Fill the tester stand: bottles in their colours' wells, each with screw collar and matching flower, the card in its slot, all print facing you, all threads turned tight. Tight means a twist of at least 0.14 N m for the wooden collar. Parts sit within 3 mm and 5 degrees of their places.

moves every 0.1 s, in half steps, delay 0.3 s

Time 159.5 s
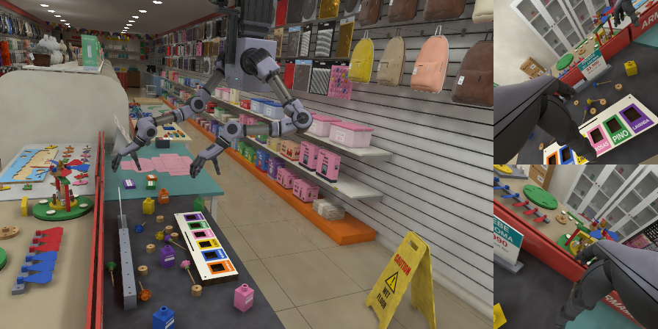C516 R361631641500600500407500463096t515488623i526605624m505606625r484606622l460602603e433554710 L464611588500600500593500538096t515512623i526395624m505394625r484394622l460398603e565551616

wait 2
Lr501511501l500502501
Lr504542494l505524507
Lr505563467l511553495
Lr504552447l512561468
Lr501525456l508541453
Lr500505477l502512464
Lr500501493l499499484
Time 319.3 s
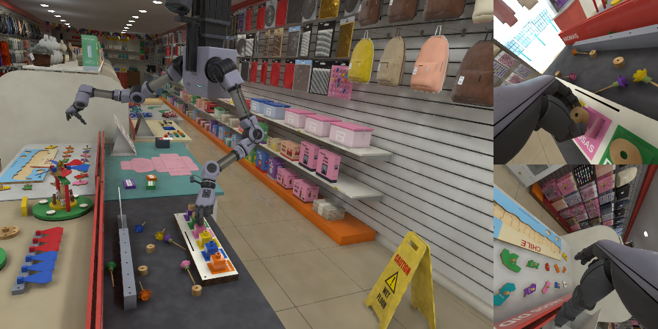C516 R235601775501582558404484524096t515488623i526605624m505606625r484606622l460602603e336552768 L463659571501600500519500598026t515474624i522433626m505434625r488457555l472460551e517578652

L502502500502568500500
L502502500502570499500
L502502500502570499500
L502502500502572500500t501485496m500506498
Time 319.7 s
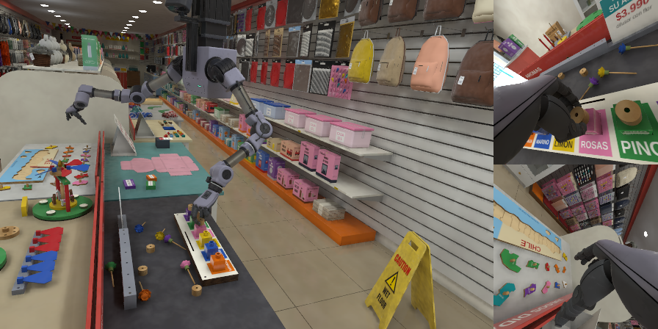C516 R235601775501582558404484524096t515488623i526605624m505606625r484606622l460602603e336552768 L463659571500600499573500569026t516474624i522433625m505435625r488457555l472460551e524570643

L502502500500580500500
L502502500500588498500t501486496i499510497
L502502500502600499500m500505498
L502502499502610499500
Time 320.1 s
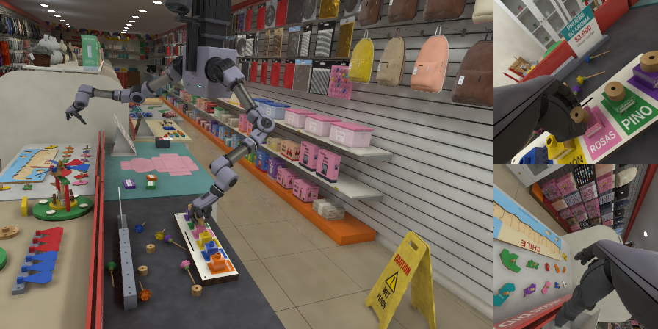C516 R235601775501582558404484524096t515488623i526605624m505606625r484606622l460602603e336552768 L463659571500600499597500523026t515474624i522433625m505435625r488457555l472460551e524563629

L500502498502614499500t501484496i499511497m500506498
L500502500501616496500t501482495i499513497m500508497
L500502500501618496500t501480495
L500502500501616496500
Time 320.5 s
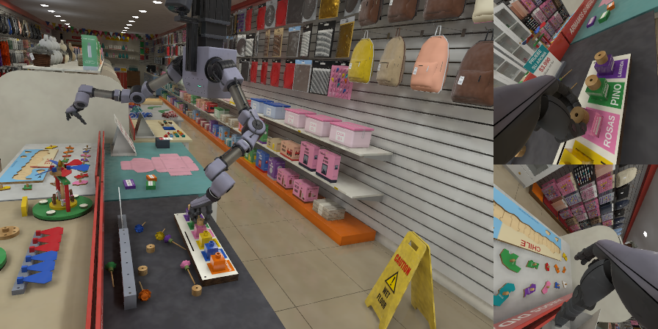C516 R235601775501582558404484524096t515488623i526605624m505606625r484606622l460602603e336552768 L463659571500600499589500454026t516474624i522432625m505434625r488457555l472460551e510567619

L500502500501616496500t502481495
L500502502499614496500t501483496
L500502502499580496500t501485496i499512497m500507498
L500500500499534496500t501486496i499511497m500506498
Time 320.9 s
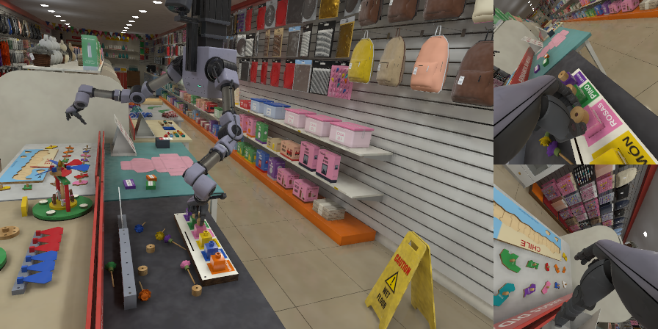C516 R235601775501582558404484524096t515488623i526605624m505606625r484606622l460602603e336552768 L463659571498600499523500403025t515473624i522432625m505434625r488457555l472460551e484572613

Lt501486496i499510497
Lt501487497i499509498m500505499
Lt501488497m500504499
L502502499500498500500t501495499i500504499m500502499
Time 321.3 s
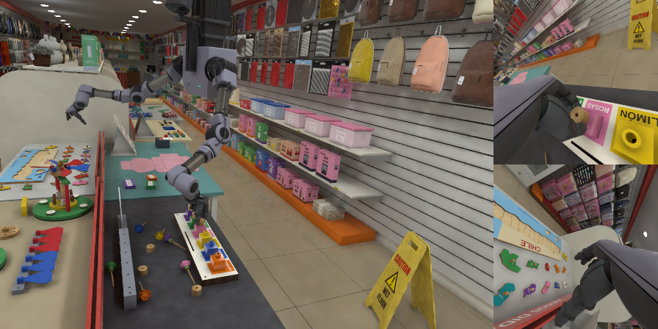C516 R235601775501582558404484524096t515488623i526605624m505606625r484606622l460602603e336552767 L463659571499600500466500406026t515474624i522433625m505435625r488457555l472460551e473575616

L504502501500492500500t500501500i500501500m500500499
L504500501500460500500i500499500
L504500501498416500500m500499500
L504500499500388500500t501500500i500498500
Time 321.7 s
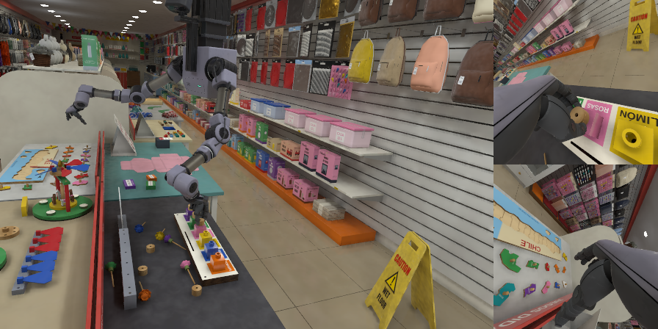C516 R235601775501582558404484524096t515488623i526605624m505606625r484606622l460602603e336552768 L463659571500600500467500406026t515475624i522433626m505434625r488457555l472460551e473575616

L504500501502382500500t501501500i500498500m500497501
L500498500500382502500t501504500i500495500m500494500r500501502l500501501
L500498500500380502500t500504500m500493500r500501505l500501504
L501498502501380502500t500502500m500495500r500502507l501503505
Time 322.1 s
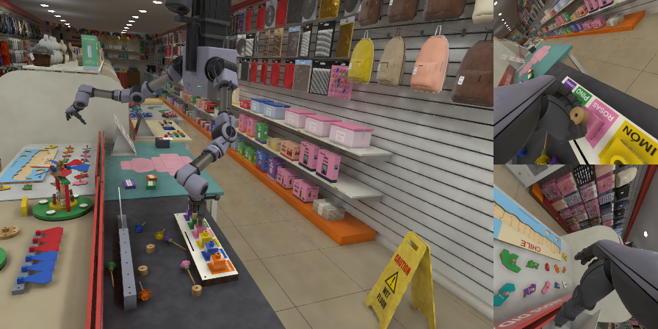C516 R235601775501582558404484524096t515488623i526605624m505606625r484606622l460602603e336552768 L463660572500600499518499402031t515477625i522431626m505432625r488457555l472460551e483572614

L498498501501382504500m500499500r500502507l501502506
L498498501499390504500r500501505l500501505
L500500502500406502500r500501503
L500500502500416502500r500500502
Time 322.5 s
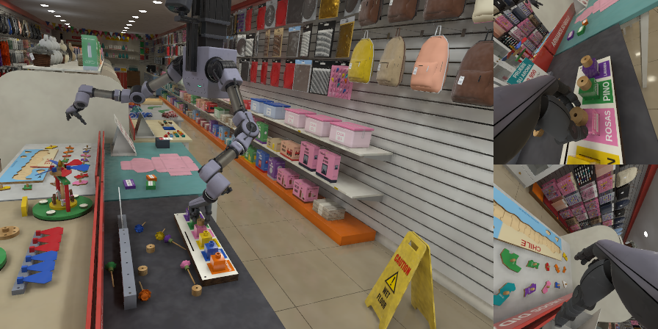C516 R235601775501582558404484524096t515488623i526605624m505606625r484606622l460602603e336552768 L463660571502600499586498450040t515480625i523426626m505426625r488459560l473461554e508567619

L498500501498422501500l500500501
L498498501498428501500
L498498501497432503500
L498500500498430501500
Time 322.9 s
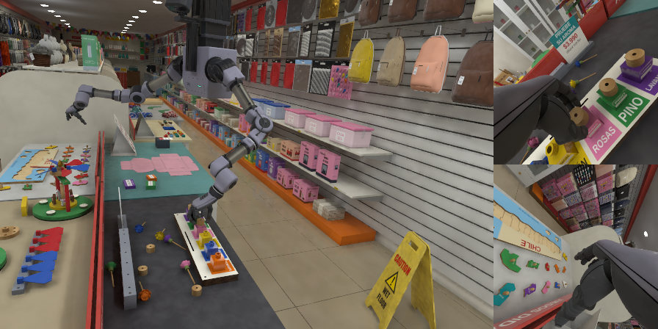C516 R235601775501582558404484524096t515488623i526605624m505606625r484606622l460602603e336552768 L463660571502600501598498520039t515480624i523426626m505426625r489460565l473462559e524564628

L498500501498426501500
L496500501498426501500
L498500500498420500500
L499500498498406500500
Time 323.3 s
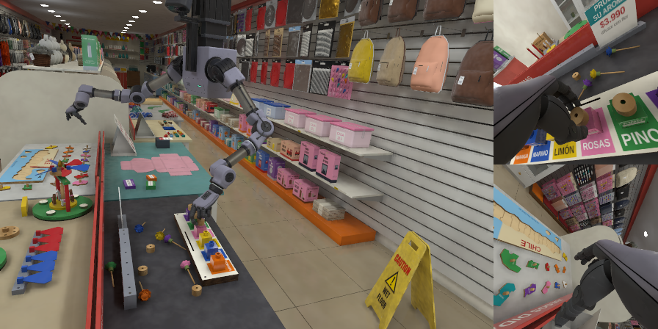C516 R235601775501582558404484524096t515488623i526605624m505606625r484606622l460602603e336552768 L463659571501600501575499566039t515480624i523426626m505426625r489460566l473463559e525569641

L499500498498390500500
L499500498498384500500
L499500498498384500500
L500500498499380498500
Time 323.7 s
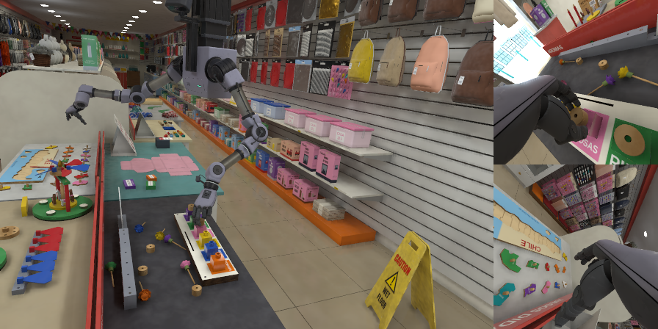C516 R235601775501582558404484524096t515488623i526605624m505606625r484606622l460602603e336552768 L463659571500600501523499597039t515480624i523426626m505426625r489460566l473463559e517577651

L502500499500382498500
L500498498500384498500
L502498500500380498500
L500498500500380498500
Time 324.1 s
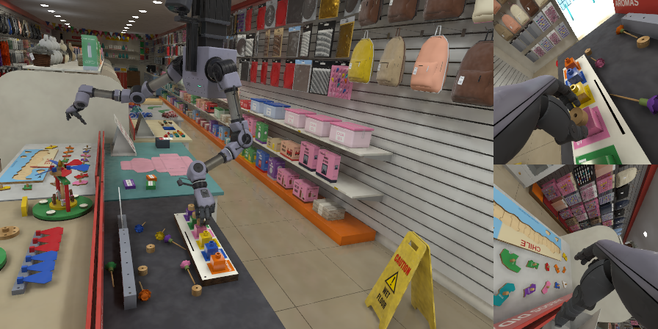C516 R235601775501582558404484524096t515488623i526605624m505606625r484606622l460602603e336552768 L463660571499600500440500580039t515480624i523426626m505426625r489460566l473463559e498586652

L502498500502382499500
L502498500502380499500
L502498500502396499500
L502496500502440499500
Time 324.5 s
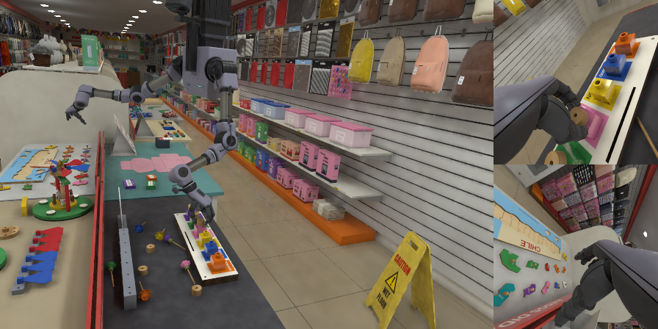C516 R235601775501582558404484524096t515488623i526605624m505606625r484606622l460602603e336552768 L463660571499600499400499507039t515480624i523426626m505426625r489460566l473463559e480586639

hold
hold
L500500500500500500500
hold
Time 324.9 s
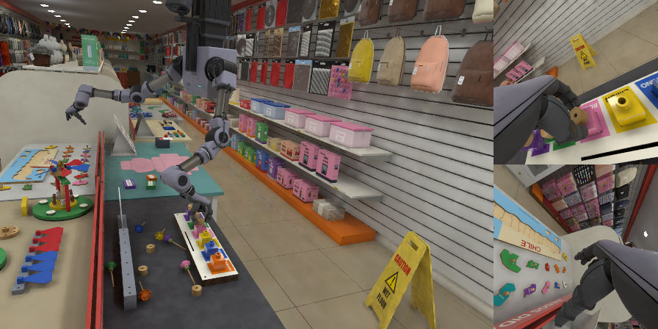C516 R235601775501582558404484524096t515488623i526605624m505606625r484606622l460602603e336552768 L463659571500600499419499442039t515480624i523426626m505426625r489460566l473463559e472580625

Lt500497500i500503500m500503500
L500502500500504500500t500495500i499506500m500505500
L500500500500510500500m500505500
L500500500500512500500t499495500i499506500m500505500
L500502500500524500500t500495499i500503499m500502499
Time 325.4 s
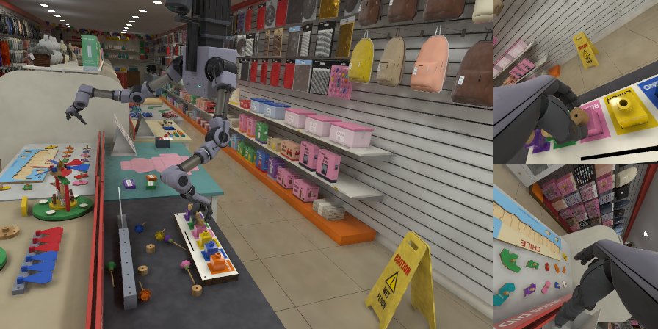C516 R235601775501582558404484524096t515488623i526605624m505606625r484606622l460602603e336552768 L463659571500600500419500441036t516479624i523428626m505428625r489460566l473463559e472580625

L500502500500562500500t501482495i499508497m500507497r500500498l500500498
L498502500500598500500t503470489i499514495m500512494r500500497
L498502501500614500500m500512495l500500497
L500502500498614500500t503471489i499517495m500514495r500500497
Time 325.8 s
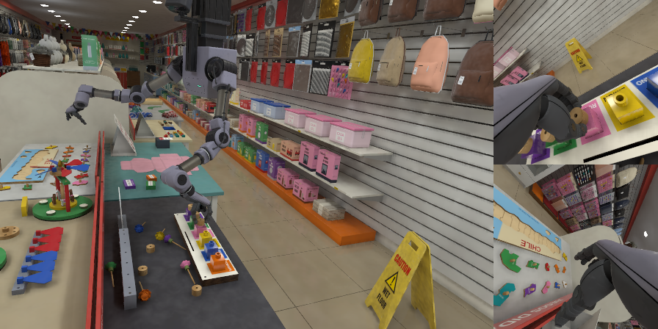C516 R235601775501582558404484524096t515488623i526605624m505606625r484606622l460602603e336552768 L463659571500600500411500455029t515476625i522432626m505432625r489460566l473463559e473581627

L500502500498618500500t503472490r500500497l500500498
L500502502498618500500t503473490l500500498
L500502502498618500500t503474491i499516495m500512495r500500497l500500498
L500502500500616502500t502476492i499514496m500511496l500500498
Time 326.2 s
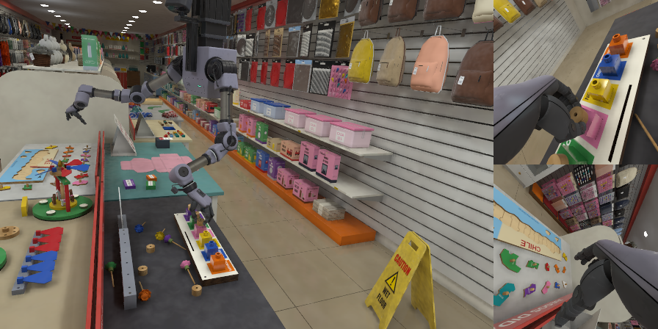C516 R235601775501582558404484524096t515488623i526605624m505606625r484606622l460602603e336552768 L463660571500600500406500535026t515473624i522432625m505433624r489460562l473463556e482587642

L498502500500616502500t502478494i499513497m500510497r500499497l500499498
L498502500500614502500t502480494i499512497m500509497l500499498
L500502502500610502500t502480494i499511497m500508497r500499498
L500502502500604502500t502481495i499510498m500507498r500499499l500499498
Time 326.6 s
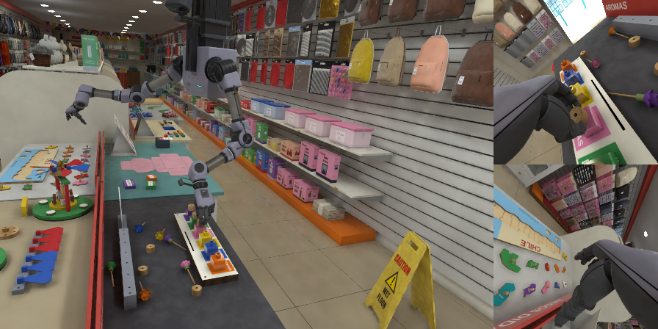C516 R235601775501582558404484524096t515488623i526605624m505606625r484606622l460602603e336552768 L463660571501600501467500594026t515474624i522433625m505433624r489460559l473463554e502585653

L500500502500592502500t502482495r500499499
L500500500500578502500i499510497r500499499l500499499
L500502500501570502500r500499499l500499499
L500502500502570500500
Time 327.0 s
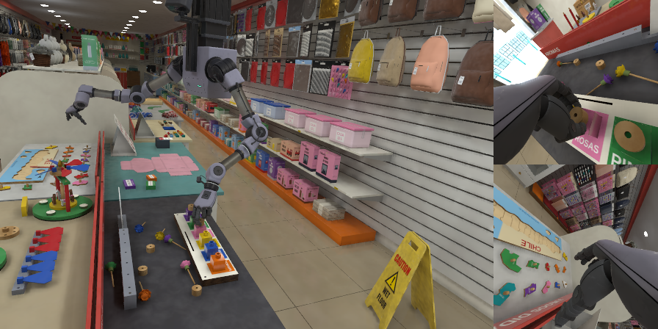C516 R235601775501582558404484524096t515488623i526605624m505606625r484606622l460602603e336552767 L463660571501600500545500589026t515474624i522433625m505433625r488458557l473461552e519576650

L500502500500572500500
L500502502500570500500t502480494i499511497m500508497
L500502502502574499500t502479494
L500502502502582499500t502478494i499512497m500509497
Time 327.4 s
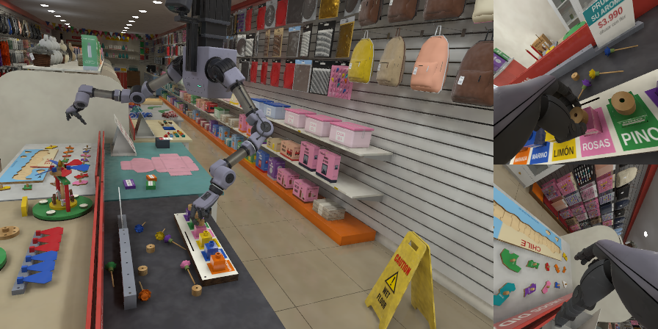C516 R235601775501582558404484524096t515488623i526605624m505606625r484606622l460602603e336552768 L463660571500600500584500554026t515474624i522433625m505434625r488457556l472460550e525569640

L500502502502586500500t502477493
L500502502502596500500
L501502502502608499500t502478493
L502502500502616499500
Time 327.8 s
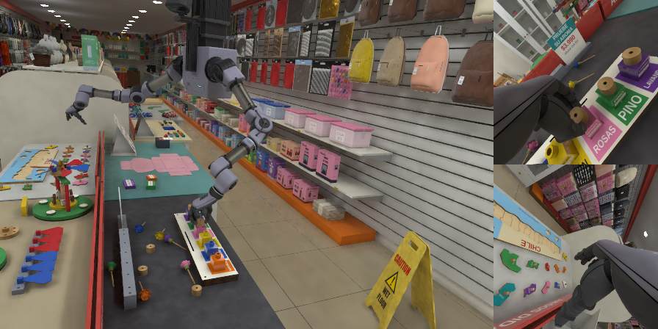C516 R235601775501582558404484524096t515488623i526605624m505606625r484606622l460602603e336552767 L463660572501600499600499501026t516474624i522433625m505434625r488457556l472460550e522564627

L502502500502618499500t502479494
L501502502501618496500
L501502502501616496500t502480494i499512497m500508497
L502502500501618494500t502481494i499511497
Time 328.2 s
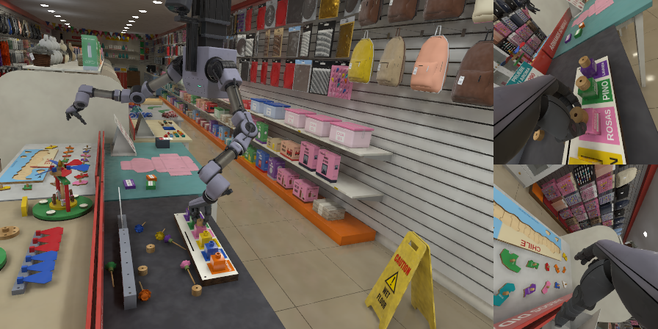C516 R235601775501582558404484524096t515488623i526605624m505606625r484606622l460602603e336552768 L463660571499600499570500428026t516474624i522432625m505433625r488457556l472460550e504569617

L502502500500616494500
L502500500499582496500
L502500500501536496500t502480494i499512497
Lt501478494m500508497
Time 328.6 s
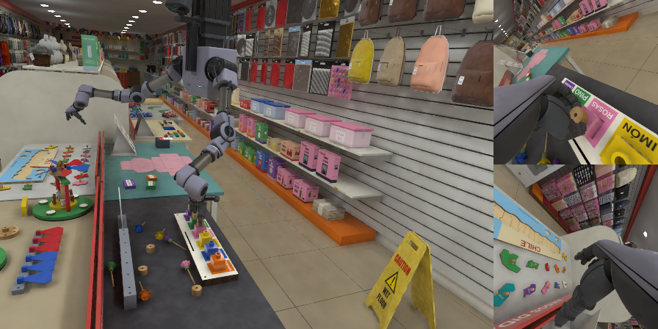C516 R235601775501582558404484524096t515488623i526605624m505606625r484606622l460602603e336552768 L463660571498600500492499400026t516474624i522432625m505433625r488457556l472460550e479572613

hold
Lt501480494i499511497
L502500500499498498500t501491498i500505499m500504499
L501500502500492500500t501500500i500499500m500501500
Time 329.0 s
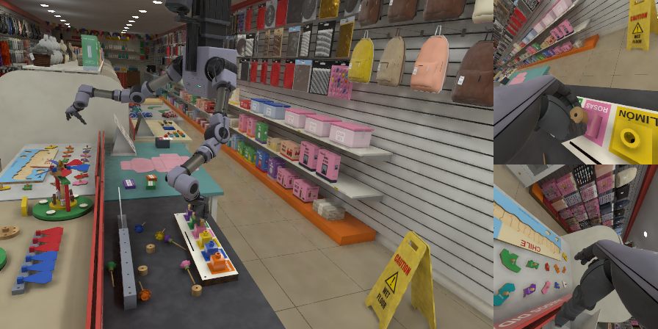C516 R235601775501582558404484524096t515488623i526605624m505606625r484606622l460602603e336552768 L463660571499600500466500406026t516474624i522433625m505434625r488457556l472460550e472574616

L501500502500460500500t501501500m500499500
L502500500500416500500i500499500
L502500500500390500500t501500500i500499500m500498500
L502498500500382500500t501501500i500498500m500498500
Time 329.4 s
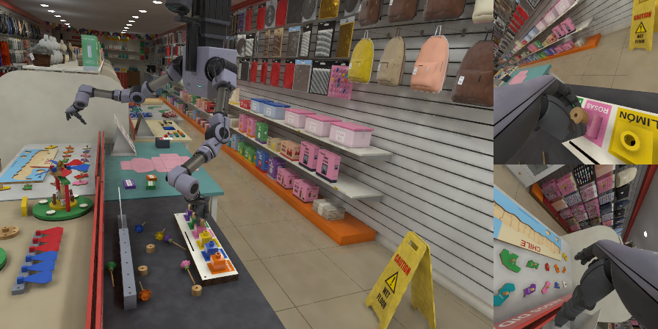C516 R235601775501582558404484524096t515488623i526605624m505606625r484606622l460602603e336552768 L463660572500600500472500404029t515476624i522432625m505433625r488457556l472460550e473574616

L500498502500384502500t500504500i500496500m500496500
L498498500499384504500m500496500
L500498500499380504500m500497500
L500498502501380504500i500499500r500502504l500501504
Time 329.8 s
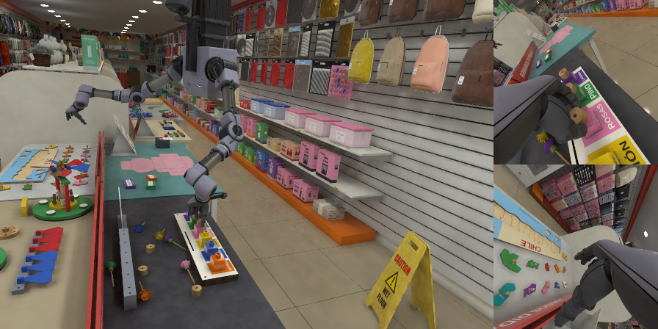C516 R235601775501582558404484524096t515488623i526605624m505606625r484606622l460602603e336552768 L463660572501600499549499413032t516477624i523430625m505430625r488457556l472460550e488572614

L498498501501392504500t499500500r500501505
L498500501500404502500r500501505l500501504
L498500501498412501500m500499500r500501506l500501505
L498500501497422503500r500501505
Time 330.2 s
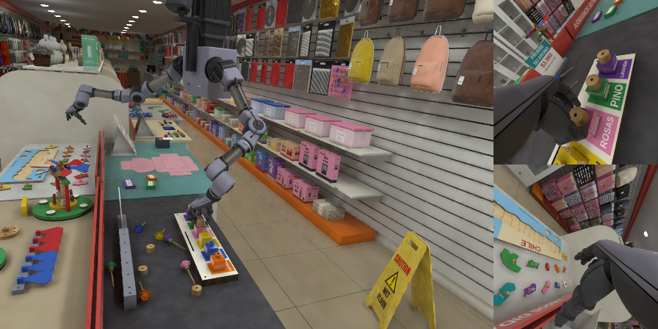C516 R235601775501582558404484524096t515488623i526605624m505606625r484606622l460602603e336552768 L463660572501600500598499479038t516480624i523427625m505427625r488458557l472461552e514566621

L496498499497428503500r500501504l500501504
L496498499498430501500
L496498501498430501500r500500501
L498500501498432501500r500500501
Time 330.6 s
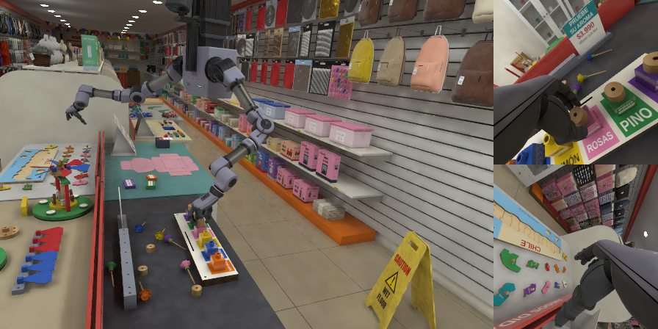C516 R235601775501582558404484524096t515488623i526605624m505606625r484606622l460602603e336552768 L463660572501600501591499541039t515480624i523427625m505426625r489460564l473462558e525565632

L498500500498432501500
L497500497498424500500
L497500497498404500500
L499500498498390500500
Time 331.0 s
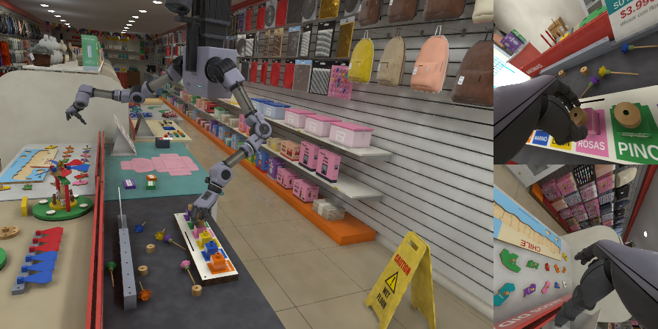C516 R235601775501582558404484524096t515488623i526605624m505606625r484606622l460602603e336552768 L463660572500600501560499580039t515480624i523427625m505426625r489460566l473462559e523572645

L499500498498384500500
L499498498499380498500
L499498498499382498500
L500498498499384498500
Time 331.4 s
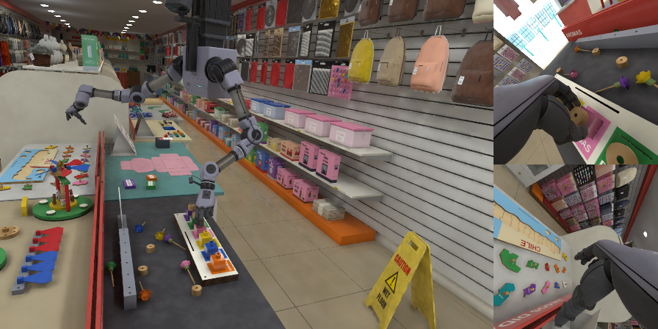C516 R235601775501582558404484524096t515488623i526605624m505606625r484606622l460602603e336552768 L463660571499600501491499600039t515480624i523427625m505426625r489460566l473462559e513580653

L500500498500382498500
L500500500500382498500
L500498500500380498500
L502496500502384499500
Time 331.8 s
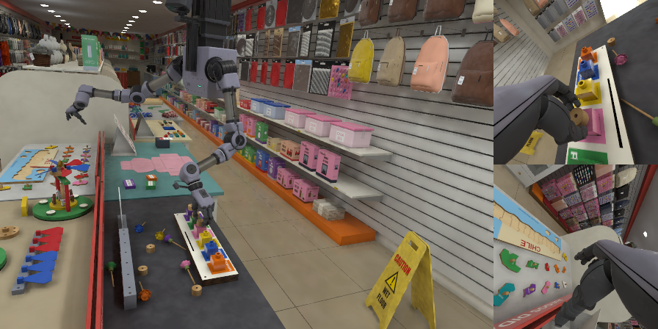C516 R235601775501582558404484524096t515488623i526605624m505606625r484606622l460602603e336552768 L463660571499600499418500558039t515480624i523427625m505426625r489460566l473462559e493587650

L502496500502382499500
L500496500502398499500
L500498500502438499500
hold
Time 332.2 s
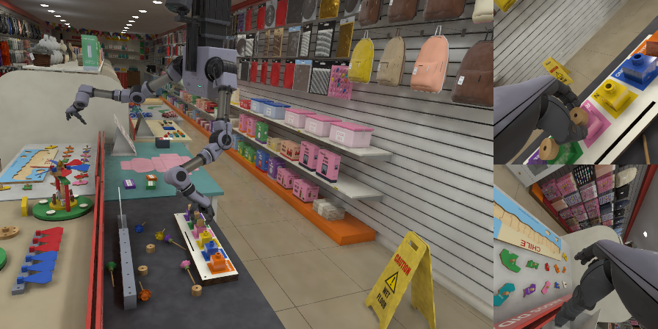C516 R235601775501582558404484524096t515488623i526605624m505606625r484606622l460602603e336552768 L463660571499600499403499475039t515480624i523427625m505426625r489460566l473462559e476585635

hold
hold
hold
hold
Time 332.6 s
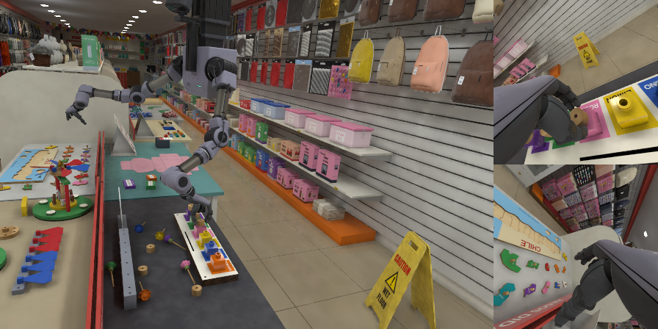C516 R235601775501582558404484524096t515488623i526605624m505606625r484606622l460602603e336552768 L463660571500600500420500441039t515480624i523427625m505426625r489460566l473462559e471580625

L499500498
hold
hold
hold
L500500500500504500500t500497500i500503500m500502500
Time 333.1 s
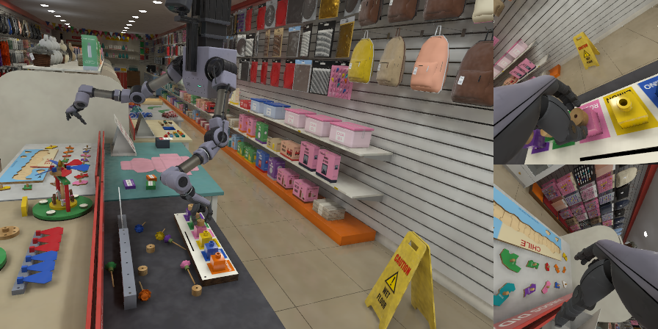C516 R235601775501582558404484524096t515488623i526605624m505606625r484606622l460602603e336552768 L463660571500600500419500441039t515480624i523427625m505426625r489460566l473462559e471580625

L500498500500508500500t500495500i499505500m500505500
L500500500500510500500t500495500i499505500
L500500500500518500500t500496500i499505500m500505500
L500502500500554500500t501500500i500501500m500502500
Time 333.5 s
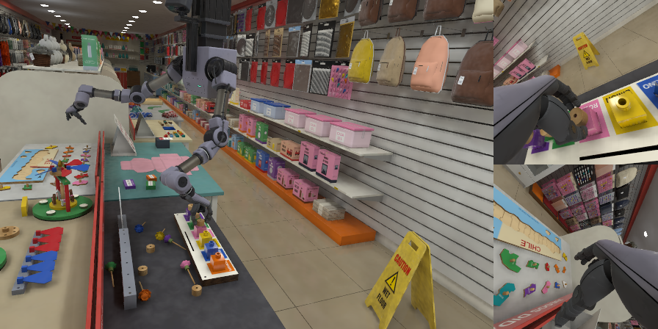C516 R235601775501582558404484524096t515488623i526605624m505606625r484606622l460602603e336552768 L463660571500600500419500442038t515480624i523427625m505426625r489460566l473462559e471580625

L500502500500594500500t501488497i499507498m500505498r500500499l500500499
L500504502500612500500t502475492i499513496m500510496r500500497l500500497
L498502500498618500500t503467488i499516495m500514494
L500502500498616500500t502471489r500500497
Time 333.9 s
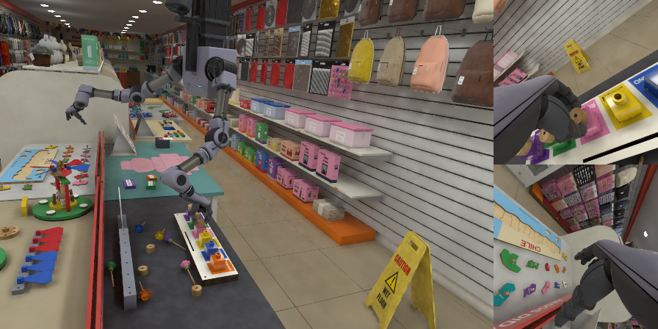C516 R235601775501582558404484524096t515488623i526605624m505606625r484606622l460602603e336552768 L463660571500600500408500460030t515476625i522432626m505431625r489460566l473462559e472582629

L500502502500614500500t502471489i499515495m500515494r500500497l500500498
L501502502500618502500t501473490i499514496l500500498
L501502502500618502500t501474491i499513496m500514495r500500497l500500498
L501502502498618501500t501477492i499511497m500512496r500500497l500499498
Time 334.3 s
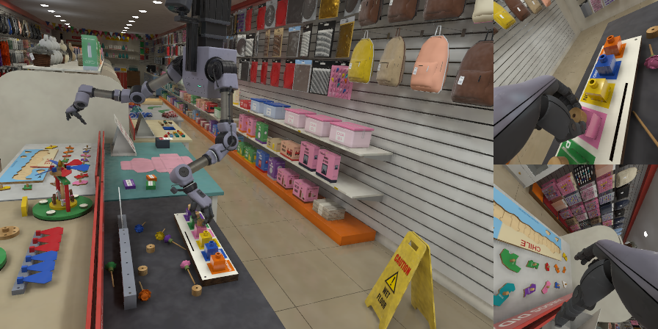C516 R235601775501582558404484524096t515488623i526605624m505606625r484606622l460602603e336552768 L463660571500600500409500542024t516472624i522435625m505432625r489460563l473462556e485587645

L502502500500614502500t500480494i499510498m500510497l500499498
L504502501500612500500t500482495i499508498m500509497r500499497l500499498
L504502501500608502500t499485496i500507498m500508497l500499498
L504502501500594502500t499487497i500506498m500507498
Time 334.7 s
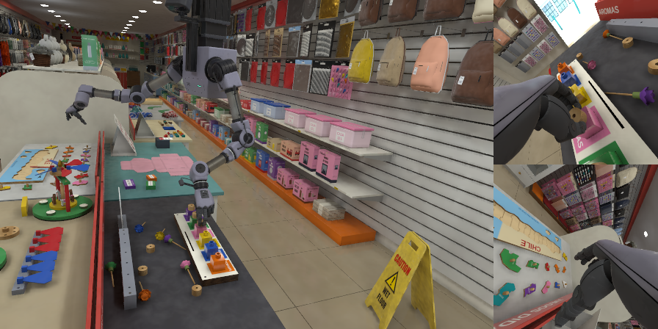C516 R235601775501582558404484524096t515488623i526605624m505606625r484606622l460602603e336552768 L462660571501600500473500596024t516473624i522435625m505432625r489460560l473462554e505583653

L502502499500578502500t499487497r500499499l500499499
L502502499500572502500t500485496i500507498m500508497r500498499l500499499
L502502499502570500500t500482495m500509497
L502502499502568500500t501481494i500507498
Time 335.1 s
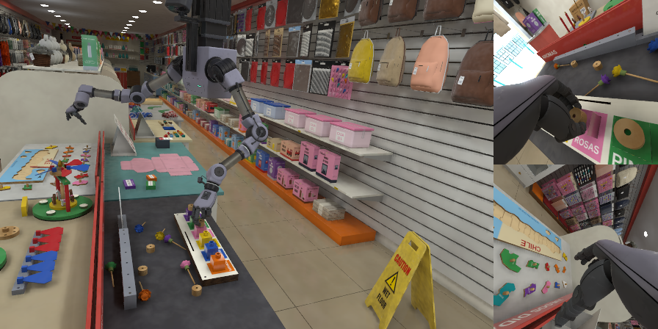C516 R235601775501582558404484524096t515488623i526605624m505606625r484606622l460602603e336552768 L462660571501600500548500588025t515473624i522435625m505432625r488459557l472461552e520575649

L502502499502568500500t501480494i499508498m500510497
L502504499502568500500t501479494
L502504499502578500500i499509498
L500502498502586500500
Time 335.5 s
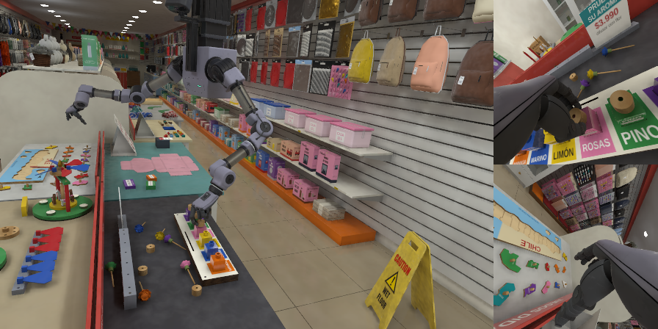C516 R235601775501582558404484524096t515488623i526605624m505606625r484606622l460602603e336552768 L462660572501600500586500552025t515474624i522435625m505433625r488457556l472460551e524568637

L500502498502594500500t500480494
L500502498502604500500
L499502498502614499500
L499502498502618499500t499482495i500508498m500509497
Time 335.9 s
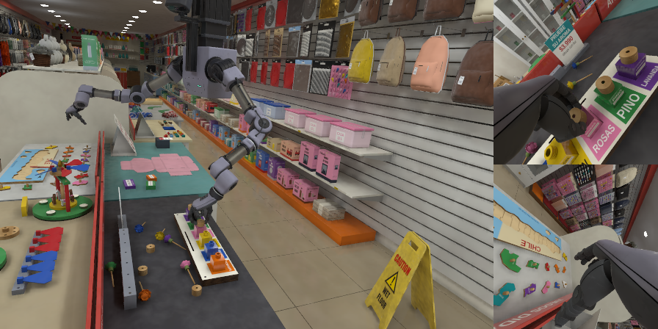C516 R235601775501582558404484524096t515488623i526605624m505606625r484606622l460602603e336552767 L463661572501600499600499497025t516473624i522435625m505433625r488457556l472460551e520564625

L499502498500616498500
L499502498500616498500t499483495
L498502500501614496500
L496502499501616496500
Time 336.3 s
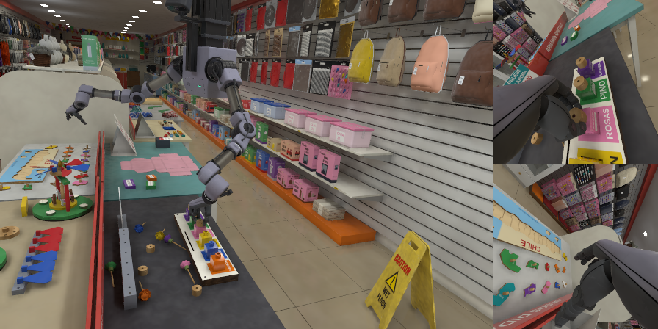C516 R235601775501582558404484524096t515488623i526605624m505606625r484606622l460602603e336552768 L463661572500600499567500425025t515473624i522435625m505432625r488457556l472460551e499570616

L496502501501596496500
L496500501500550498500
hold
hold
